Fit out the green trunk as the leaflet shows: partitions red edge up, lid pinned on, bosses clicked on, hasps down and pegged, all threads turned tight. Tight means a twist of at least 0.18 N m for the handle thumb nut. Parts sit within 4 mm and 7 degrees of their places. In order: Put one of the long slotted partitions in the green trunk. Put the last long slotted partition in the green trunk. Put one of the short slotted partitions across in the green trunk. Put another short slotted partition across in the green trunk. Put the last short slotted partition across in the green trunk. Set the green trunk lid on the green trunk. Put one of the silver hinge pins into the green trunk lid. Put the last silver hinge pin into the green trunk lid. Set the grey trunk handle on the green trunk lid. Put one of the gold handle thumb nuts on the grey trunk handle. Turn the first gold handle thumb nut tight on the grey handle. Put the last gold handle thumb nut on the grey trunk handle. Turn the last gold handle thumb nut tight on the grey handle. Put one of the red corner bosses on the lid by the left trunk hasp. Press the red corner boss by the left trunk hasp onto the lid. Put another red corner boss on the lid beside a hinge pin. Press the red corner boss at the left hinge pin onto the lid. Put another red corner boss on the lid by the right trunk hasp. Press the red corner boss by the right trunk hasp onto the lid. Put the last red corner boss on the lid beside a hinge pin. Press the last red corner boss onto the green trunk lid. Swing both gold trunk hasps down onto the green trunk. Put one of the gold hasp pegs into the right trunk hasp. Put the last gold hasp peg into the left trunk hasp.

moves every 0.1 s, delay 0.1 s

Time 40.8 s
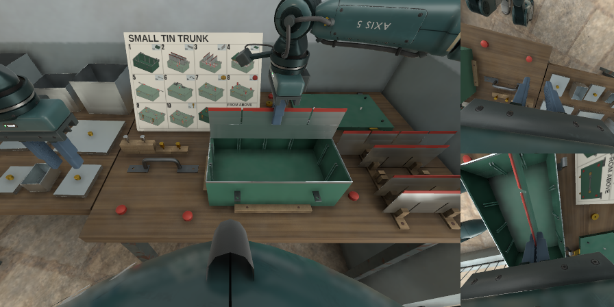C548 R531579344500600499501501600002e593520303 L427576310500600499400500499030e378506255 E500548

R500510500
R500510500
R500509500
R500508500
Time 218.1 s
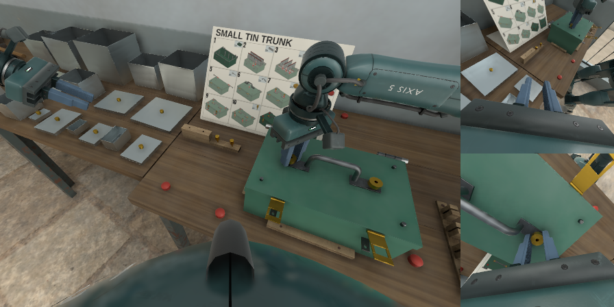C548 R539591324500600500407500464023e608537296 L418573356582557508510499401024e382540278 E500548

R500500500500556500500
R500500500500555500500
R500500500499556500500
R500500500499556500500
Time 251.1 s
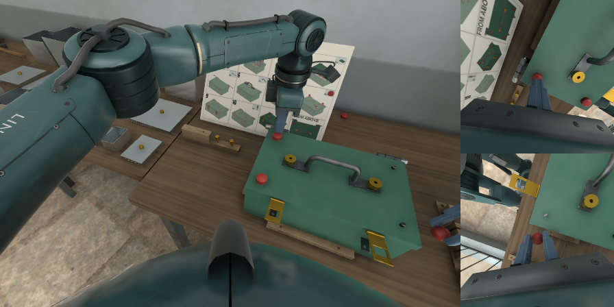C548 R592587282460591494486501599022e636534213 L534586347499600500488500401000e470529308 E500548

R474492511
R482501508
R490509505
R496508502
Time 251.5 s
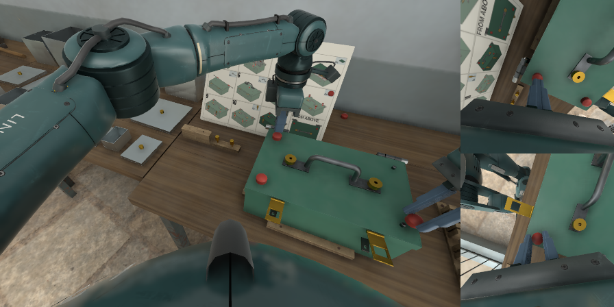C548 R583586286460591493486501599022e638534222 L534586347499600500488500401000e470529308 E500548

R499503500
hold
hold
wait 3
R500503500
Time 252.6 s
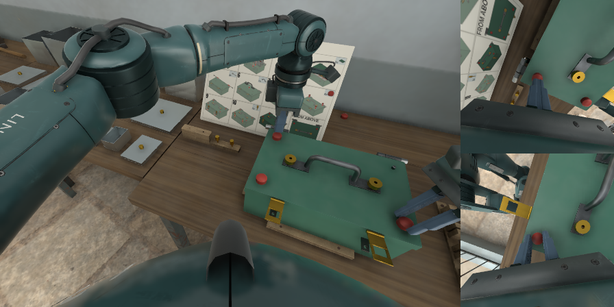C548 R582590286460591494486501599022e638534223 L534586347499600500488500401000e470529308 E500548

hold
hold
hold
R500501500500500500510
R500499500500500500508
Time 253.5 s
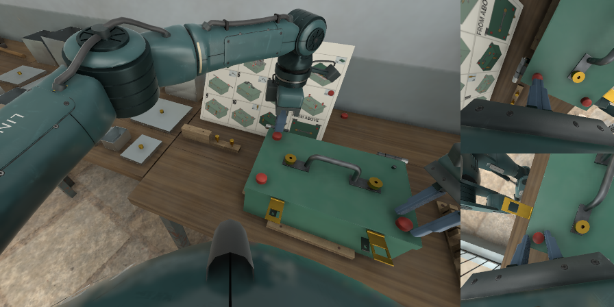C548 R582588286460592494486501599030e638535223 L534586347499600500489500401000e470529308 E500548

R496499501502500485500
hold
hold
hold
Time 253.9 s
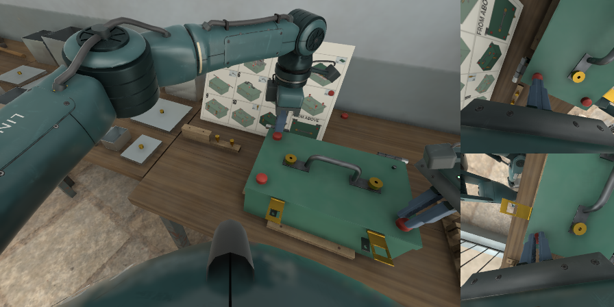C548 R581586286479598496486501599008e639535230 L534586347499600500488500401000e470529308 E500548

hold
R500501500
R500503500
R500506500
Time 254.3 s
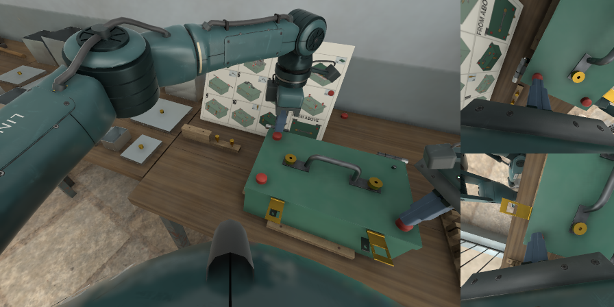C548 R581587286479598496486501599000e639535230 L534586347499600500488500401000e470529308 E500548

R500509499
R500511499
R500516499
R500519499
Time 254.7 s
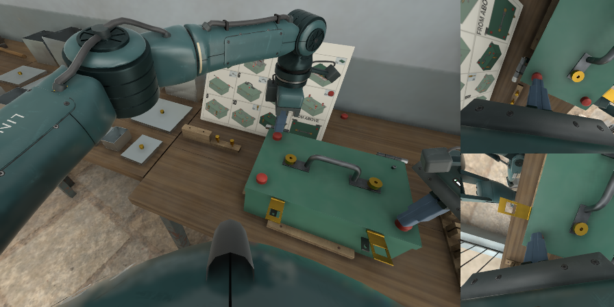C548 R581588287479598497486500599000e639535230 L534586347499600500488500401000e471529308 E500548

R500520499499500500500
R500521499
hold
hold
R500510499
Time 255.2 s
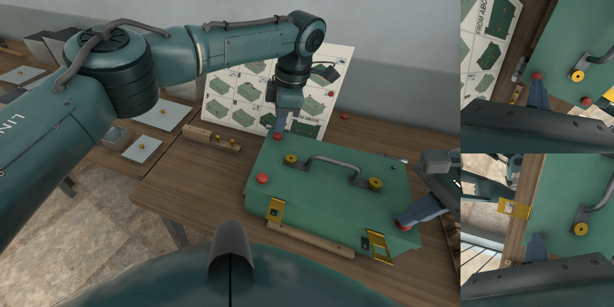C548 R582588287480598498487499599000e639535230 L534586347499600500488500401000e471529308 E500548

R501499501498500501536
R502488510500504503500
R505480523503510504500
R509487541505516506500
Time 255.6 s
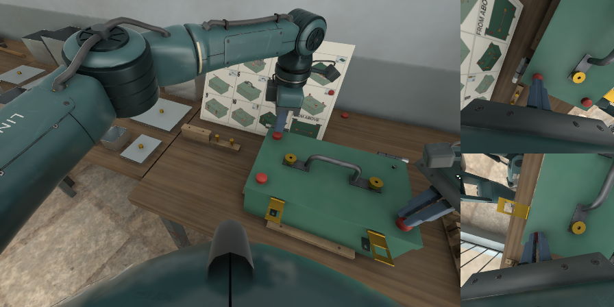C548 R581586288478598497489501599011e638535230 L533586347499600500489500401000e470529308 E500548

R513500556506521508500
R515507561506524509500
R515508562507524509500
R515507562508524508500
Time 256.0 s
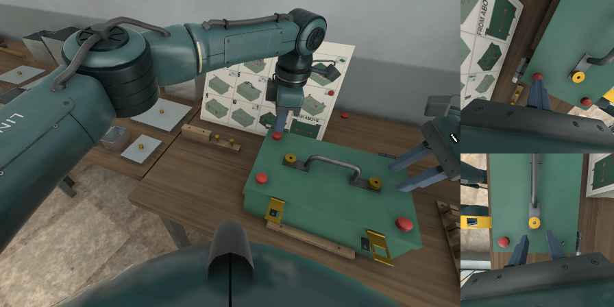C548 R587584310469594512519494598036e639536237 L534586347499600500488500401000e470529308 E500548

R516507563507525508500
R516507563507525509500
R516507563508525509500e495504527
R517507562508524508500e494503527
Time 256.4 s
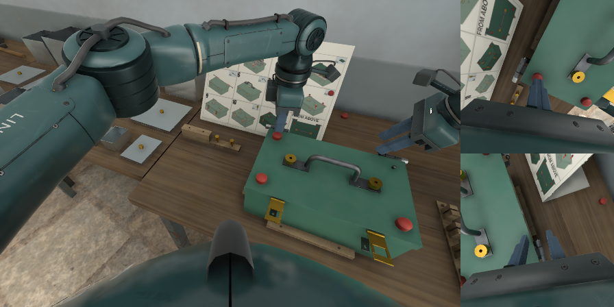C548 R593587334466589531550490586036e637539248 L534586347499600500488500401000e470529308 E500548

R517506561508524508500
R518506562507525508500
R518507562507525509500
R518507562508525509500
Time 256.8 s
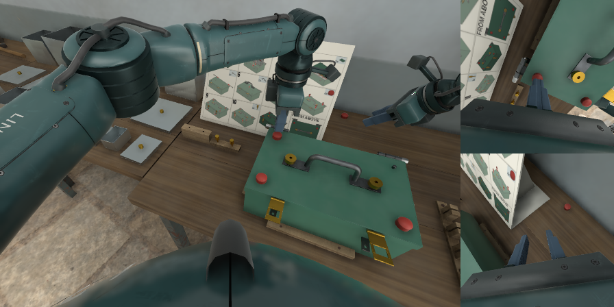C548 R601590364471579554582491557036e633541262 L534586347499600500488500401000e470529308 E500548

R518508560508524508500
R516513554507522507500
R513521544505518506500
R508532527503511504500
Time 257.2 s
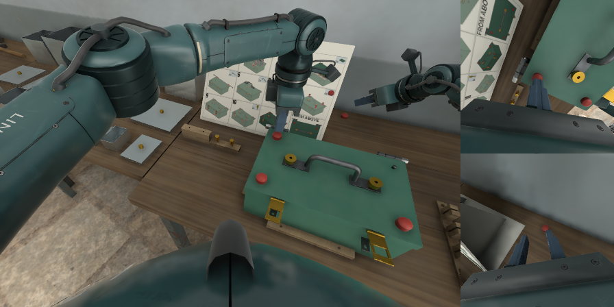C548 R609594390484570569597498525036e625546278 L534586347499600500488500401000e470529308 E500548

R504539512502505501500
R502535503501502500500
R500526500
R500513500
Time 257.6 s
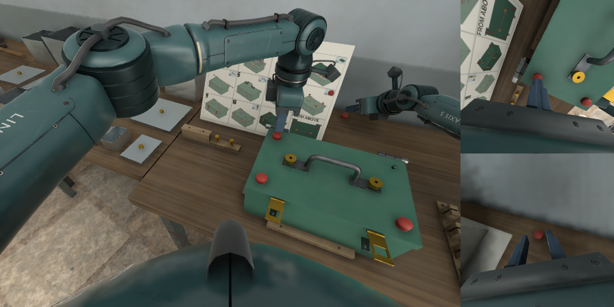C548 R611609397489568573599501514036e617554284 L534586347499600500488500401000e470529308 E500548

R500504500
hold
hold
hold
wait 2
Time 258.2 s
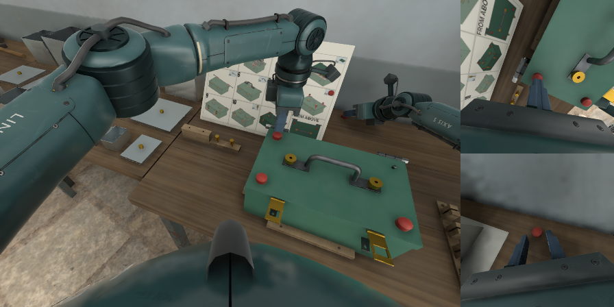C548 R611612397489568573599501514036e617556285 L534586347499600500488500401000e470529308 E500548

R499505506
R498510512
R497513513
R498512512
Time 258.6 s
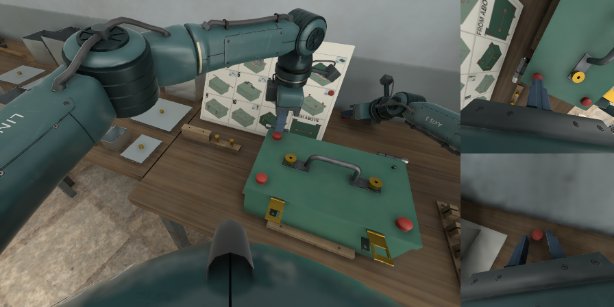C548 R611615401489568573599501514036e613557288 L534586347499600500488500401000e470529308 E500548

R499506507
hold
R501500500
R501500500500500500464
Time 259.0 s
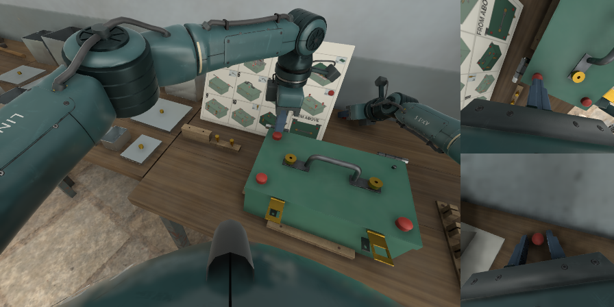C548 R610617403489567573599501514036e608560291 L534586347499600500488500401000e470529308 E500548

hold
hold
hold
hold
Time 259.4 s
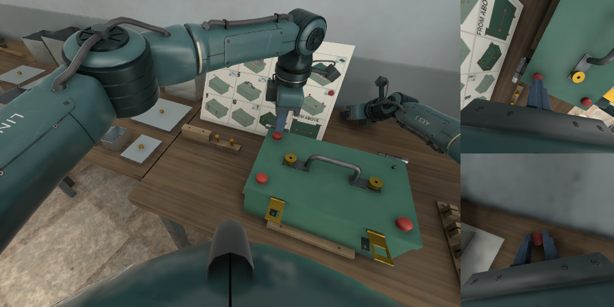C548 R610617403489567573599501514022e608560291 L534586347499600500488500401000e470529308 E500548

hold
R500491500
R499481497
R497476484501499500500
R495476469500497500500e538475468
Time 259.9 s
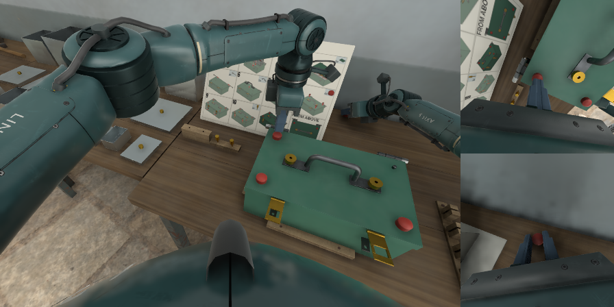C548 R610615403489568573599501514022e610557290 L534586347499600500488500401000e470529308 E500548

R493477455500495500500e541475459
R491478447500495501500
R490478444500495501500
R490478443499494500500
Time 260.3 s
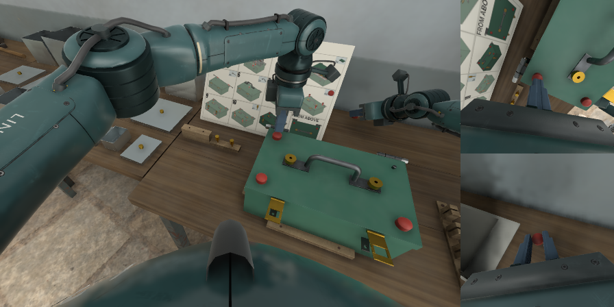C548 R607604385485567573598501519022e627548273 L534586347499600500488500401000e470529308 E500548

R489478443499494500500
R490478444500494501500
R490479444500494500500
R490479444500494500500
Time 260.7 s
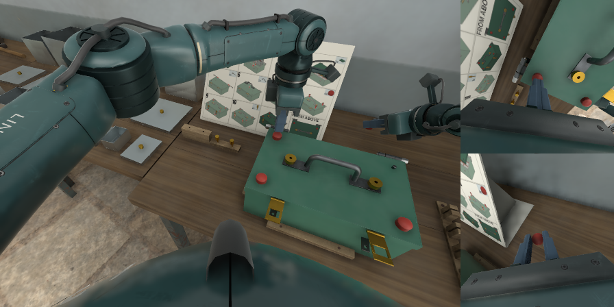C548 R603594360479567571596501527022e637541251 L534586347499600500489500401000e470529308 E500548

R490478444500494500500
R491478444499494500500
R491483446499495500500e496490447
R491490450500495500500
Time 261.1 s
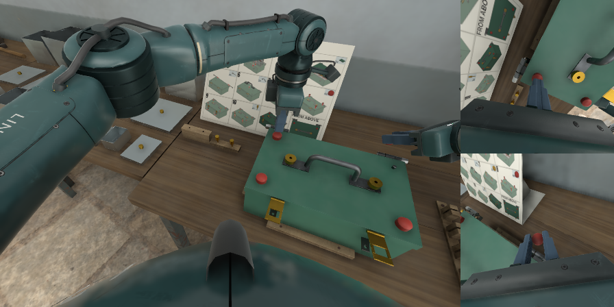C548 R599585335474567569594501534022e638534228 L534586347499600500488500401000e470529308 E500548

R494503468500496501500
R498515487
R500515499
hold
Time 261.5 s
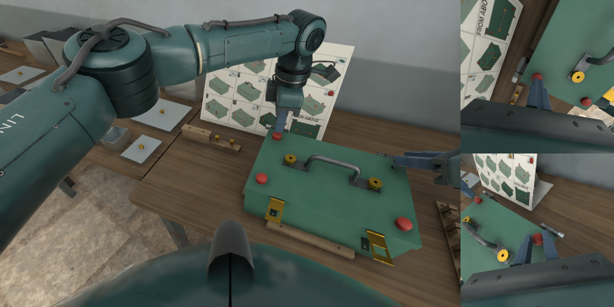C548 R596584321470567568592502539022e636532214 L534586347499600500488500401000e470529308 E500548

hold
hold
hold
hold
hold
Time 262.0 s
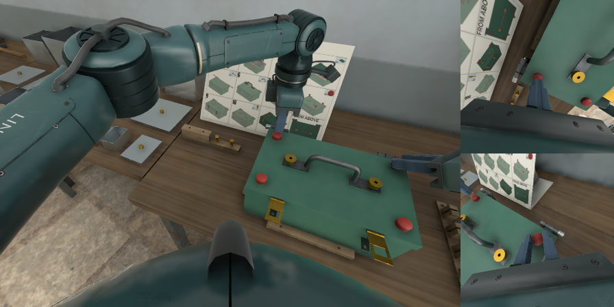C548 R596587321470567568592502539022e636532215 L534586347499600500488500401000e470529308 E500548

R500503500
R500506500
R500507500
R500506500
R500505500
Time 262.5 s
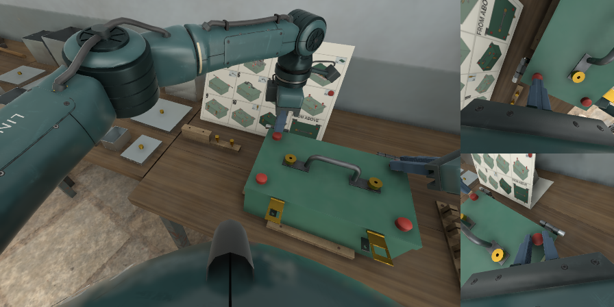C548 R596588321470567568592502539022e636532215 L534586347499600500488500401000e470529308 E500548

hold
hold
R501501500499500499510
R501499499499500499508
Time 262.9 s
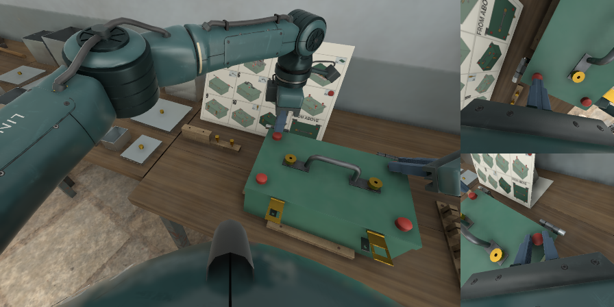C548 R596589321470567568592502539022e636532216 L534586347499600500488500401000e470529308 E500548

R501493499500500500500
R500488500499500500500
R499494501486500495500
R499501501473500489500
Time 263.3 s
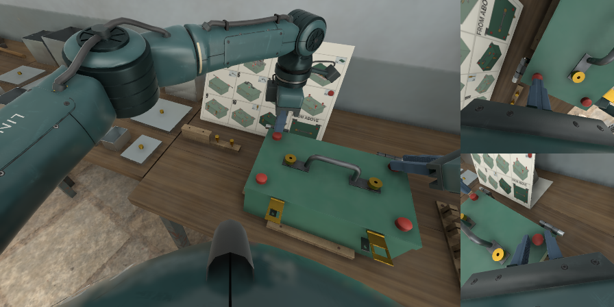C548 R596587321471568567592501539030e636532215 L534586347499600500488500401000e470529308 E500548

R500503500467500486500
R501502499466500485500
R501501498465500485500
R500500498468500486470
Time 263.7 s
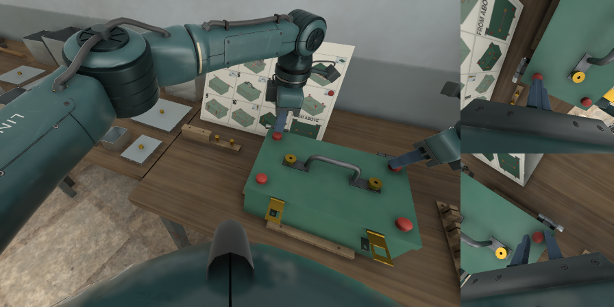C548 R597587321486595529592501539030e639536238 L534586347499600500489500401000e470529308 E500548

R500499499480500491500
R501500499493500496500
R501500498
hold
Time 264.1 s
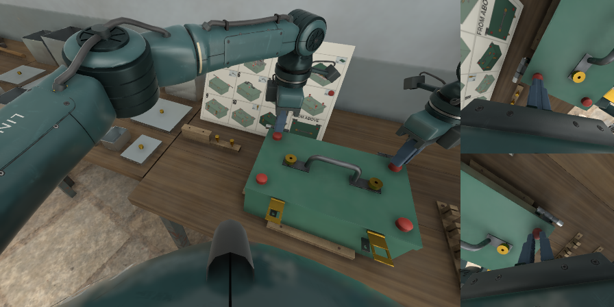C548 R597587320499600499592501539011e635540256 L534586347499600500488500401000e470529307 E500548

hold
hold
R500503500
R500506500
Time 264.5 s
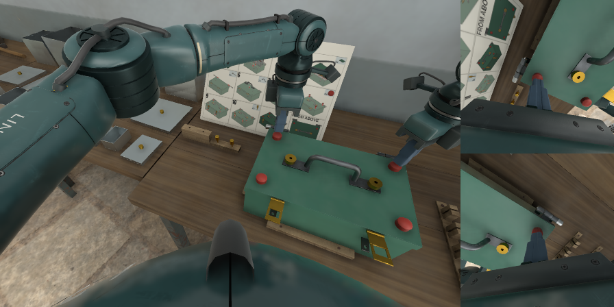C548 R597587320500600499592501539000e635540257 L534586347499600500488500401000e470529308 E500548

R500509500
R500511500
R501516500
R501520500
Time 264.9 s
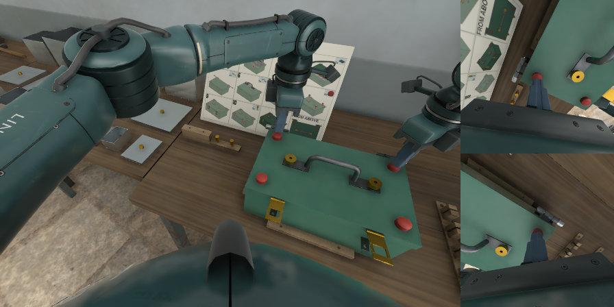C548 R597589320500600500592500539000e636540257 L534586347499600500488500401000e471529308 E500548

R501521500
R501522500
hold
hold
R501524500
R501525500
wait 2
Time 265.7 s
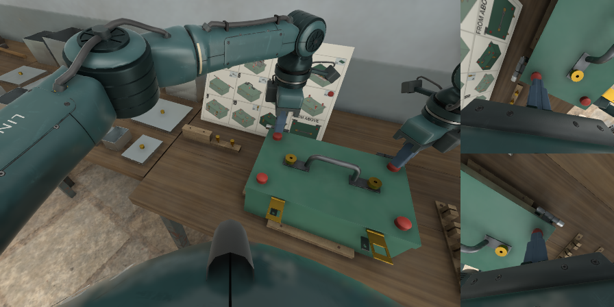C548 R597589321500600501592499539000e636540257 L534586347499600500488500401000e471529309 E500548

R501516500 L502492503
R500507502 L502482503
R499495509e498496509 L502479502
R496484521 L501480501
